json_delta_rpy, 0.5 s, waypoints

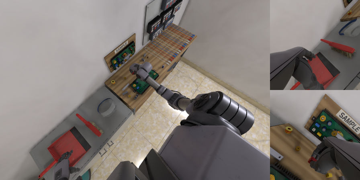R 524 -385 908, 11 -2 -99, 99 3 11, 7, tips 15 36 123, 21 58 125, 5 58 125, -12 42 56, -28 39 51. L 345 373 974, 6 7 -100, -98 17 -4, 96, tips 15 12 123, 26 -105 124, 5 -106 125, -16 -106 122, -40 -102 103. Base. Camera 197 -42 1666, 24 -27 -93, -75 -66 0

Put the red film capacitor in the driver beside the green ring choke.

{"right": {"position": {"x": 0.3, "y": -0.1, "z": 0.0}, "grip": 0.00, "thumb": {"thumb_x": 3.8, "thumb_y": 25.6, "thumb_z": -11.0}, "index": {"index_x": -1.0, "index_y": -13.1, "index_z": -5.0}, "middle": {"middle_x": 0.0, "middle_y": -12.0, "middle_z": -5.6}, "ring": {"ring_x": 0.2, "ring_y": -0.4, "ring_z": 0.1}, "little": {"little_x": 0.3, "little_y": -0.3, "little_z": 0.7}}, "left": {"position": {"x": 0.1, "y": 0.0, "z": 0.0}}, "base": {"forward": 0.0, "left": -44.0, "turn_left": 0.0}}
